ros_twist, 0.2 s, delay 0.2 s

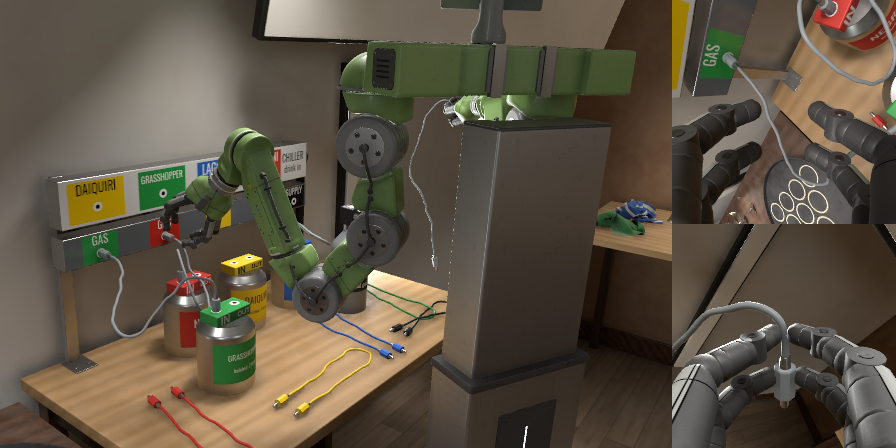R 560 -357 592, 96 -22 -15, -7 -77 64, 2, tips 18 -8 148, 18 10 148, -18 14 146, -18 -14 145. L 391 469 368, 54 40 -74, -41 -64 -65, 34, tips 19 25 147, 18 -25 147, -18 -25 146, -18 25 147. Base. Camera -869 777 767, 84 -45 -28, -46 -89 4

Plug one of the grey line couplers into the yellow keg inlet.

right_twist: {linear: {x: -0.020, y: 0.043, z: 0.000}, angular: {x: 0.03, y: -0.01, z: 0.06}}
right_gripper: {position: 0.000}
right_thumb: {thumb_x: 0.000, thumb_y: 0.000, thumb_z: 0.000}
right_index: {index_x: 0.000, index_y: 0.000, index_z: 0.000}
right_middle: {middle_x: 0.000, middle_y: 0.000, middle_z: 0.000}
right_ring: {ring_x: 0.000, ring_y: 0.000, ring_z: 0.000}
left_twist: {linear: {x: 0.000, y: 0.001, z: -0.002}, angular: {x: 0.00, y: 0.00, z: 0.00}}
left_gripper: {position: 0.033}
left_thumb: {thumb_x: 0.000, thumb_y: 0.000, thumb_z: 0.000}
left_index: {index_x: 0.000, index_y: 0.000, index_z: 0.000}
left_middle: {middle_x: 0.000, middle_y: 0.000, middle_z: 0.000}
left_ring: {ring_x: 0.000, ring_y: 0.000, ring_z: 0.000}
cmd_vel: {linear: {x: 0.000, y: 0.000}, angular: {z: 0.00}}
